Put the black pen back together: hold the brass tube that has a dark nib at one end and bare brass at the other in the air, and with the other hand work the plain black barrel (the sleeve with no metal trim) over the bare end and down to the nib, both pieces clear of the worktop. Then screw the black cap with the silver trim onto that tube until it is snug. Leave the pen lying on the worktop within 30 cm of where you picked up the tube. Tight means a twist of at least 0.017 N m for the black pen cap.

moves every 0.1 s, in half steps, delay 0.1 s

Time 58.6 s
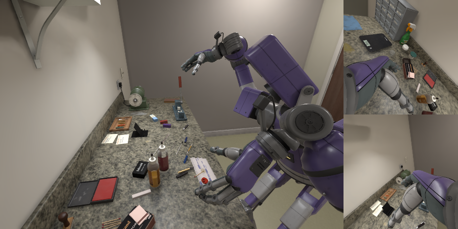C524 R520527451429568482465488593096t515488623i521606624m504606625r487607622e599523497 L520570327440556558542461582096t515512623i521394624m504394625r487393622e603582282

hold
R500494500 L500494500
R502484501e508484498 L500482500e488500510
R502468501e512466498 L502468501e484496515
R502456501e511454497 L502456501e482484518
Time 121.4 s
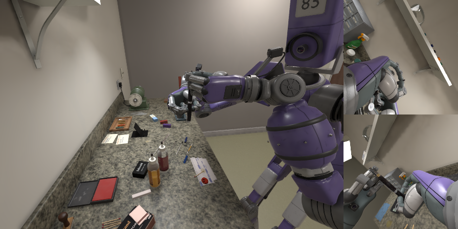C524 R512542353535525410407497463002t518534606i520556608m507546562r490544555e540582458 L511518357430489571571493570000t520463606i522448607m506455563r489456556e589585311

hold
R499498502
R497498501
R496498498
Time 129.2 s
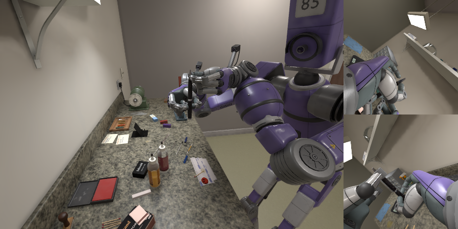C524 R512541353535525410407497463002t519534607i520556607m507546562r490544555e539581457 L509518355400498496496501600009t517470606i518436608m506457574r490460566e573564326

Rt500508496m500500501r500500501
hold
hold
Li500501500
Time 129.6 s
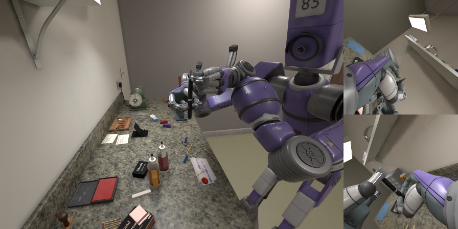C524 R512541353535525410407497463002t519534606i520556607m507546563r490544555e539581457 L509518355400498494494500600009t517470606i518436608m506457574r490460566e572564327

L500500500t500496500i500505500
L499500502
Li501505500
Lt501498500i501505500
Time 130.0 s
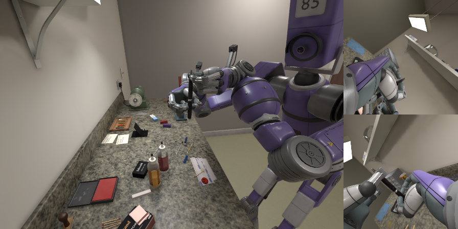C524 R512541353535525410407497463002t519534606i520556607m507546563r490544556e539581457 L509518355400498494494500600004t517467606i518439608m506457574r490460566e572564327

Lt500498500i500505500
Lt500498500i500505500
Lt500501499i500502499
Lt501497497i501504496m500500498r500500498
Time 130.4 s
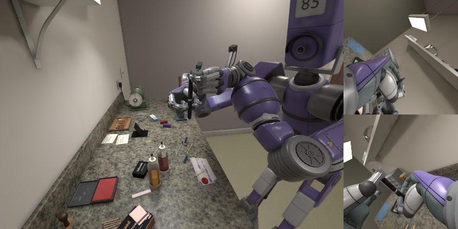C524 R512541353535525410407497463002t519534606i520556607m507546563r490544556e539581457 L509518355400498494494500600000t517465607i518444609m506457574r490460566e572564327

Lt501493496i502507495m500500497r500500497
Lt501491495i502508495m500500497
L498500499500504500500t501491496i502508496m500500497r500500497
L498500499498522499500t501491496i501509496m500500497r500500497
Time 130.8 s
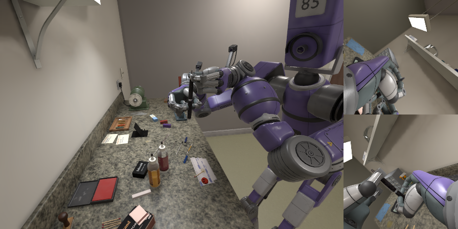C524 R512541353535525410407497463002t519534606i520556607m507546563r490544556e539581457 L509518355400498494494500600000t518464605i520446607m507457572r490459563e572564327

L499502497498542499500m500500497
L500502496498558499500t501491497i500510495m500500497r500500497e544538432
L499500497496568500500m500500497
L500500500494576499500i501510494m500500497r500499497e570534412
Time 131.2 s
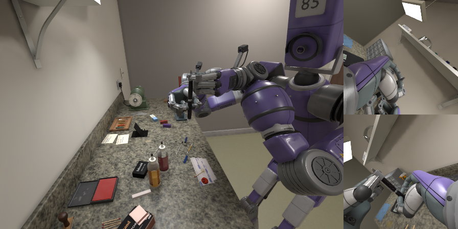C524 R512541353535525410407497463002t519534606i520556607m507546563r490544556e539581457 L509518356402499521521501598000t518463605i520446608m507457568r490459560e577569318

L500502500495582497500m500500497
L501502498496580498500e572506420
L501502498496576498500i499510493m500499498r500499498
L501500498496572498500
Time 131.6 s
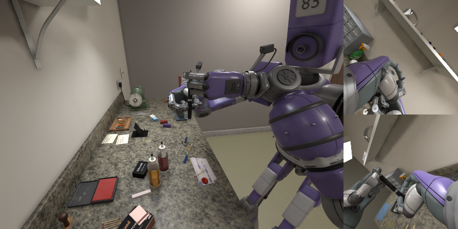C524 R512541353535525410407497463002t519534606i520556607m507546563r490544556e539581457 L510519358429502570570504571000t519463605i522446608m507457564r490458557e592574301

Rt501509495 L500498496498564499500e528474467
Rt501508496 L497500496498560499500
Rt501509495 L495500497498562499500
Rt502511495i501490494 L495500497498566499500
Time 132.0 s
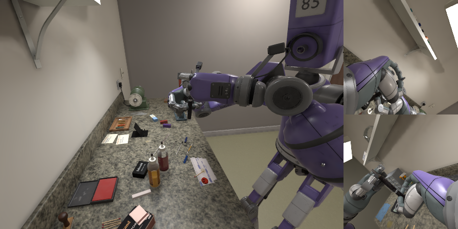C524 R512541353535525410407497463002t518534606i520556607m507546563r490544556e539581457 L511519359471505596596504529000t519463605i521446608m507456563r490458556e598569293

Rt501508496i500492496 L497500501497574501500
L499500502497574501500
L501498503497568501500
L501498503497556501500
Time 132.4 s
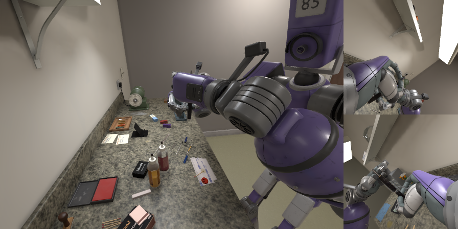C524 R512541353535525410407497463002t518534606i519556608m507546563r490544556e539581457 L513519359522506597597503478000t518463605i521446608m507456563r490458556e585564304

L501500503497546501500
L502500501497528501500
hold
Rt502509496i502491495
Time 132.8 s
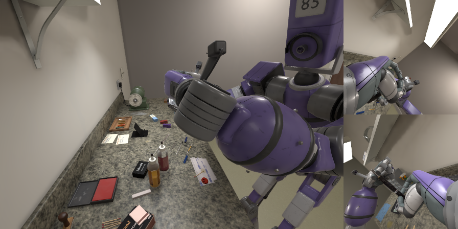C524 R512540353535525410407496463002t518534606i519556608m507546563r490544556e539581457 L514519359553508585585503447000t518463605i521446608m507456563r490458556e575549317

Rt502511495i502490494
Rt502513493i503488492 Lt502492497i500511493m500499499r500499500
Rt502509496i502491495m500500499
Rt502510495
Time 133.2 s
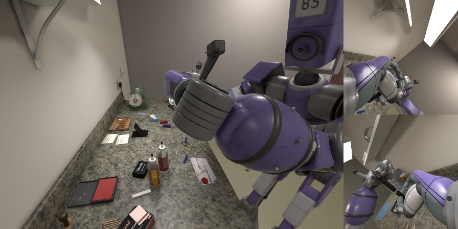C524 R512541353535525410407496463001t518534606i519556608m507546563r490544556e539581457 L514519358553508584584503446000t518463605i521446608m507456563r490457556e575548317

Rt502512494i503489493 L500500500
Rt501508496i501492495 Lt502493497i502508495
Lt501497499i501503498
Rt502510495i502491494 Lt500501500i500499500
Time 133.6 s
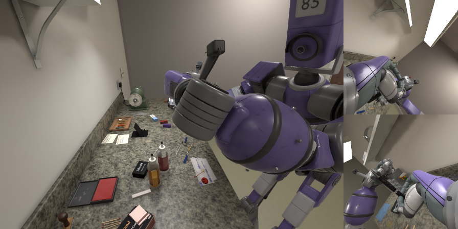C524 R512541353535525410407496463001t518534606i519556608m507546562r490544556e539581457 L514519359553508584584503447000t518464605i519446608m507455562r490457556e575548317

Rt501509496
Rt501508497i501492496 Lt500502500i500499500
Lt500503501i499498499
Lt500506501i499494499m500500501r500501501
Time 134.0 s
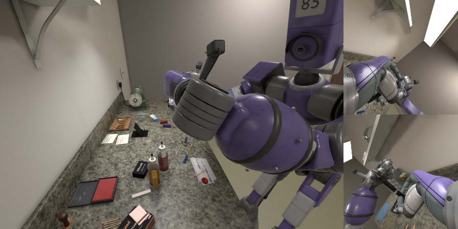C524 R512541353535525410407497463002t518534606i519556607m507546562r490544556e539581457 L514519359553508584584503447001t518465605i519444609m507455562r490457556e575548317

Lt499507501i498491499m500501505r500502505
Lt499503500i499494500m500502507r500501505
Lt499500500m500502507r500501505
Lt500498500m500500506r500501505
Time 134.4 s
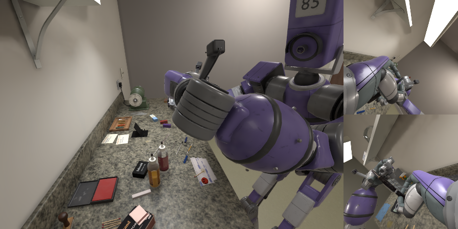C524 R512541353535525410407497463002t518534606i519556608m507546562r490544556e539581457 L514519359553508584584503447011t518472606i518436607m507456567r490458560e575548317

Lm500500505r500501505
hold
hold
L498500495507500499500
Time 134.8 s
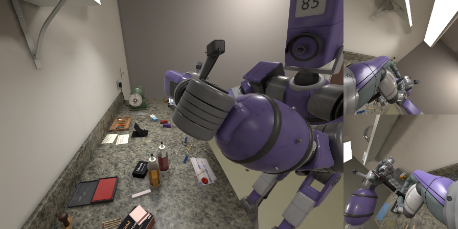C524 R512541353535525410407497463002t518534606i519556608m507546562r490544556e539581457 L514519359553508584584503447009t517470607i518436608m507457573r490459565e575548317

L496500491513498500500
L496502491512484499500
L500500496505466498500
L504500497503452499500
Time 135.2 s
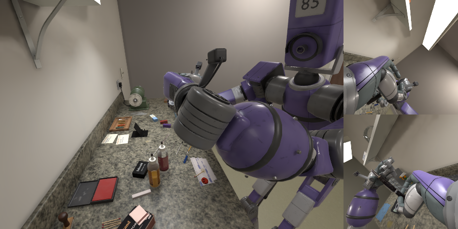C524 R512541353535525410407497463002t518534606i519556608m507546562r490544556e539581457 L513518357549503587587506451009t517470607i518436608m507457574r490459566e576553315

L505500498503440499500
L503500499504432497500
L504500500505424498500
L508498502506432501500
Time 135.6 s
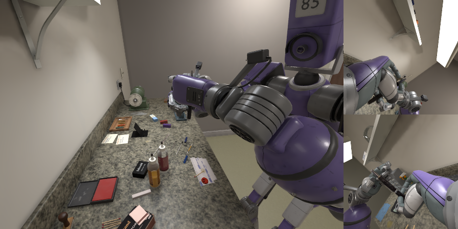C524 R512541353535525410407497463002t518534606i519556608m507546562r490544556e539581457 L512519357507501600600505493009t517470606i518436608m507457574r490459566e590569301

L509498505505444503500
L506498505504452502500
L502500505503452499500
L501498503503444499500
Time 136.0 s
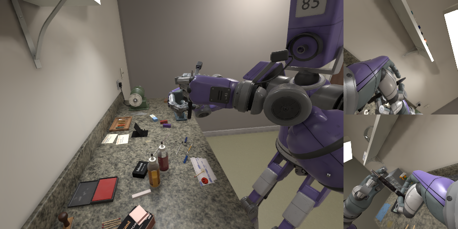C524 R512541353535525410407497463002t518534606i519556608m507546562r490544556e539581457 L512519357464498593593505536009t517470606i518436608m507457574r490459566e602569290

L500496500504436500500
L501496498506432501500
L500498500506426501500e429506574
L500498500507422499500
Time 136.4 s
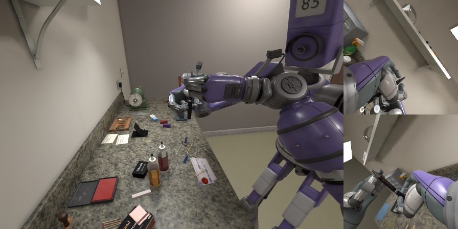C524 R512541353535525410407497463002t518534606i519556608m507546562r490544556e539581457 L511519357428496569569504573009t517470606i518436608m507457574r490459566e594575299

L499498502505426498500
L500500504505436498500e438464578
L500500504504444497500
L499500502501458498500
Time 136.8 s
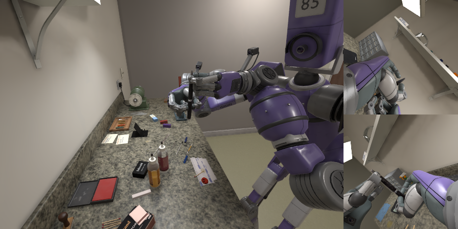C524 R512541353535525410407497463002t518534606i519556608m507546562r490544556e539581457 L510518355403493523523500597009t517470606i518436608m507457574r490459566e579571316

L499502502501478498500
hold
hold
hold
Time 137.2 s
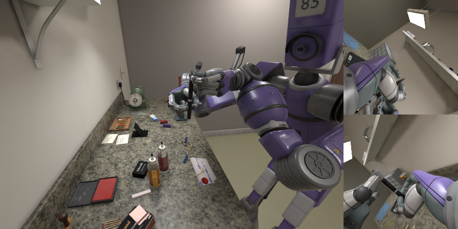C524 R512541353535525410407497463002t518534606i519556608m507546562r490544556e539581457 L510518355400494504504499600009t517470606i518436608m507457574r490459566e575567323

hold
Lt500496500i501505500
L499500502
Lt500496500i501505500
Li500505500
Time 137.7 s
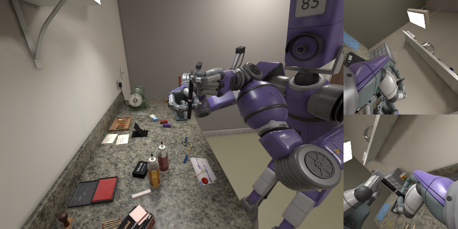C524 R512541353535525410407497463002t518534606i519556608m507546562r490544556e539581457 L510518355400494504504499600005t518468607i518439608m507457574r490459566e575567323

Lt500498500i500505500
Lt500498500i500505500
Lt500501500i500501500
Lt501498498i501503498r500500499
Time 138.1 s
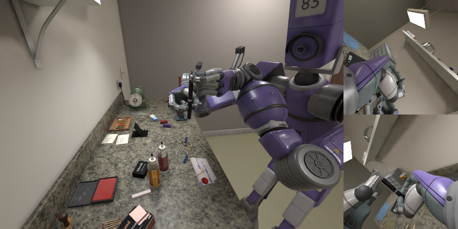C524 R512541353535525410407497463002t518534606i519556608m507546562r490544556e539581457 L510518355400494504504499600000t517465607i519444608m507457574r490459566e575567323

Lt501493495i502507495m500500497r500500497
Lt501490494i502509494
L498500499500504500500m500500497r500500497
L499500497498526499500t501490496i501509495m500500497r500500497
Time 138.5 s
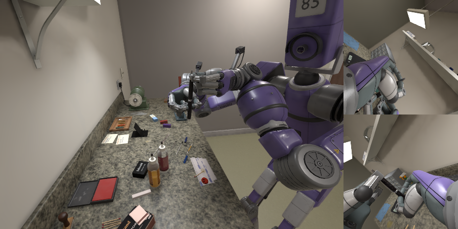C524 R512541353535525410407497463002t518534606i519556608m507546562r490544556e539581457 L510518355400494504504499600000t518464605i520446607m507457572r490459563e575567323

L498500495497550501500m500500497e541528438
L498502495496568500500i502510495m500500497r500500497
L497502496494578499500m500500497e576530409
L498502499494586499500m500500497r500499497
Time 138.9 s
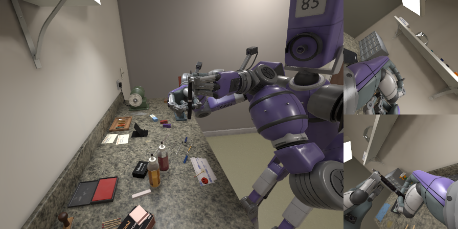C524 R512541353535525410407497463002t518534606i519556608m507546562r490544556e539581457 L509518356407495535535501594000t518463605i519446608m507457568r490459560e582573312

Rt501509495i502491494m500500501 L500502500494584499500e582494414
L501502498496576500500m500499497r500499498
Rt501511494i502489493 L501500494497564501500
Rt502513493i502488492 L499498493500536500500i502510493r499499499
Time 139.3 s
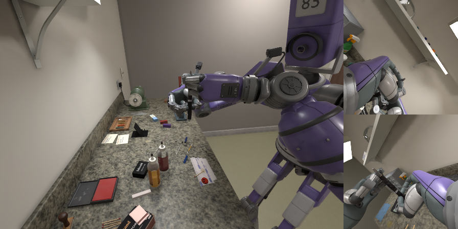C524 R512541353535525410407497463002t518534606i519556608m507546563r490544556e539581457 L510518358443498582582504557000t518463605i519446608m507456565r490458557e598572295

Rt502514492i502486491 L498498495502512501500
Rt502510495i502490494m500500499
Rt501507497i501492495
hold
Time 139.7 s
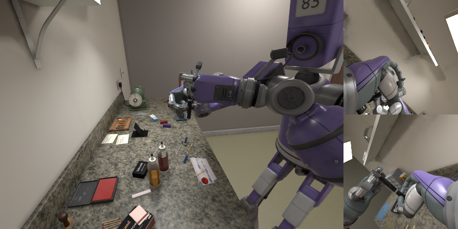C524 R512541353535525410407497463001t518535605i520556607m507546563r490544556e539581457 L511518358457498590590504543000t519463606i522446608m507456563r489457556e601569291

hold
hold
L499502502498520499500e501488494
L497502501496540498500e488496505
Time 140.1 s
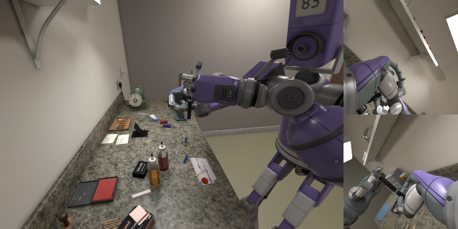C524 R512541353535525410407497463001t518535606i519557607m507546562r490544556e539581457 L511518358457498590590504543000t519463606i522446608m507456563r489457556e601569291

L496500495496552498500e463514533
L494500499496562500500
L496500503496570503500
Rt501508496i502491495m500500501 L498498504496570503500
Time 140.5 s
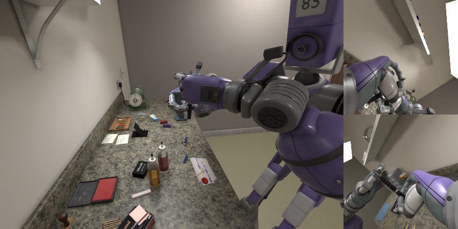C524 R512541353535525410407497463001t518534606i519557607m507546562r490544556e539581457 L511519358492501600600503508000t519463606i522446608m507456563r489457556e594570297

Rt501507497 L501498503496566503500
L501500503497556501500
L499500502497546501500
L500500500497534501500
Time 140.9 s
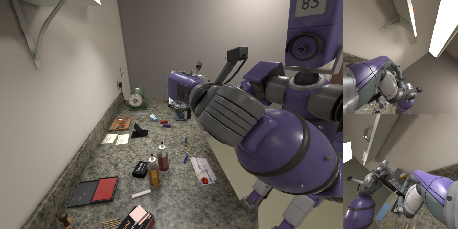C524 R512541353535525410407497463001t518534606i519556607m507546563r490544556e539581457 L513518358539503592592504461000t519463606i522446608m507456563r489457556e580559310

L500500500498518499500
hold
hold
hold
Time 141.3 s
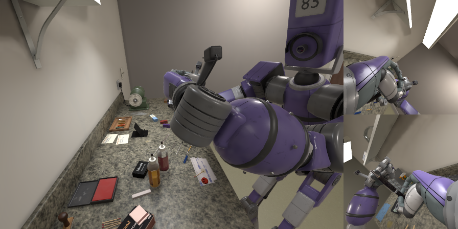C524 R512541353535525410407497463001t518534606i519556607m507546563r490544556e539581457 L514518358554503584584504446000t518463606i522446608m507456563r489457556e575549318

hold
Lt501493497i499508495m500499499
Lt500497499i499503498m500499500
Lt500501500i501500500m500501500
Lt500501500i502499500m500501501
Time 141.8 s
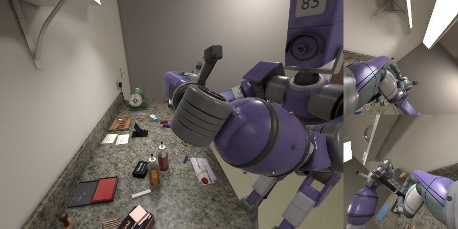C524 R512541353535525410407497463001t518534606i519556607m507546563r490544556e539581457 L514518358554504584584504446000t518464606i520446608m507455563r489457556e575549318

Lt500502500i501498500
Lt500502500i500498499
Lt500505500i500493500m500500501r500501501
Lt500506501i499492500m500501506r500501505
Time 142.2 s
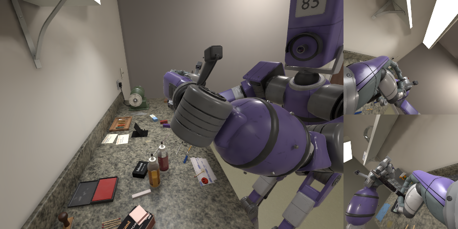C524 R512541353535525410407497463001t518534606i519556607m507546563r490544556e539581457 L514518358554504584584504446002t518466606i522444607m507456564r489457556e575549318

Lt500503500i498493500m500501507r501502506
Li497497500m500501507r501502506
Lm499499505r500501505
Li498500500
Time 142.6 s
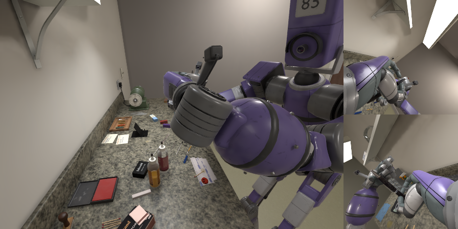C524 R512541353535525410407497463001t518534606i519556607m507546563r490544556e539581457 L514518358554504584584504446009t518470606i519436608m507457571r490460563e575549318

Lm500499502r500500502
Lt499500500
hold
L500500500500498500500r500500501
L500500500500484500500
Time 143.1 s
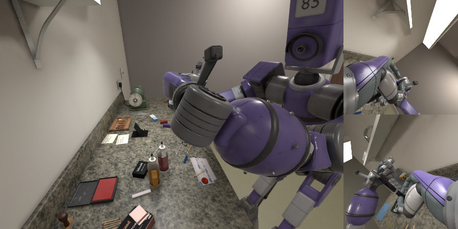C524 R512541353535525410407497463001t518534606i519556607m507546563r490544556e539581457 L514518358554504584584504446009t517470606i518436608m507456574r490460565e575549318

L501502498502468501500e538566443
L503502495504452500500
L504500497504442500500
L504500497504430500500
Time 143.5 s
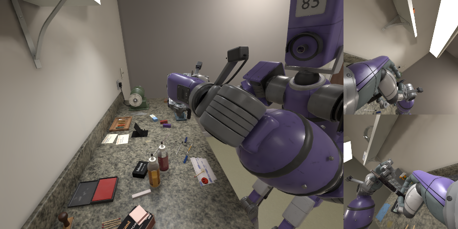C524 R512541353535525410407497463001t518534606i519556607m507546563r490544556e539581457 L512519358528502596596504472009t517470606i518436608m507456574r490460566e582560308

L504500500504426500500
L506498501505432503500
L508496502505446503500
L507498504504454502500
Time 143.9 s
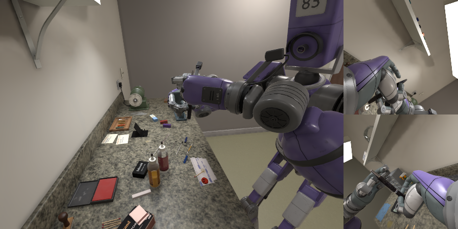C524 R512541353535525410407497463001t518534606i519556607m507546563r490544556e539581457 L511519357478500597597505522009t517470606i518436608m507456574r490460566e599567292

L504500505504456502500
L503498504504448502500
L499498502504440500500
L500496500506432501500
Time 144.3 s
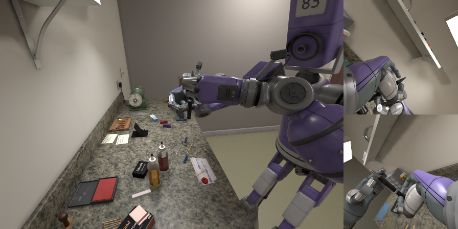C524 R512541353535525410407497463001t518534606i519556607m507546563r490544556e539581457 L511519358445498583583505555009t517470606i518436608m507456574r490460566e602569291

L500496500505426503500e430514567
L502498501505422503500
L502498501505424503500
L501498503504432500500e430470583
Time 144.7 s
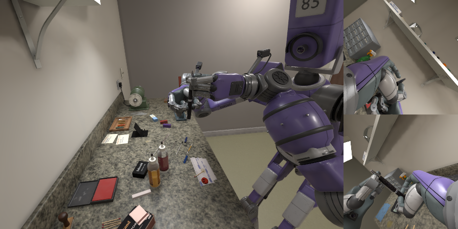C524 R512541353535525410407497463001t518534606i519556607m507546563r490544556e539581457 L511518356410494544544504590009t517470606i518436608m507456574r490460566e588573304

L500500504504440500500
L500500504502452501500
L499502502500474500500
L499500502501490498500
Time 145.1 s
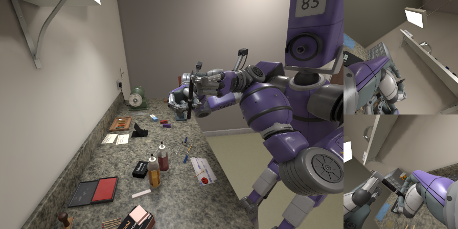C524 R512541353535525410407497463001t518534606i519556607m507546563r490544556e539581457 L510518356401492506506502600009t517470606i518436608m507456574r490460566e576567320

hold
hold
hold
L498502499t500497500i500503500
Lt500495500i500505500
